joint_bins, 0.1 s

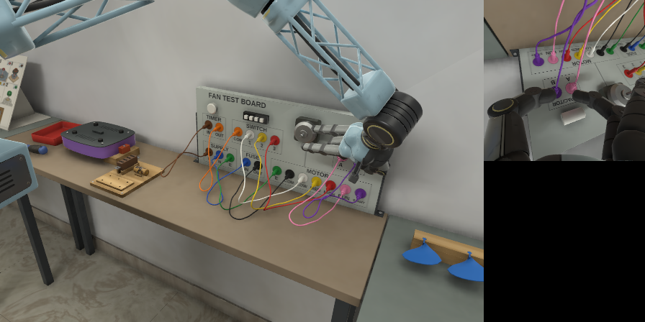R joints 36 65 -33 78 -88 -67 -9, 708 -594 188, 70 21 -69, 4 94 33, 27, tips 0 -26 158, 30 125 157, 0 24 160, -30 123 158. Torso joints 644. Camera -171 -590 601, 84 29 -45, 34 -94 2

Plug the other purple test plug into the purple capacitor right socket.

119 118 125 145 132 138 120 54 128 125 128 128 128 128 128 131 128 128 128 128 128
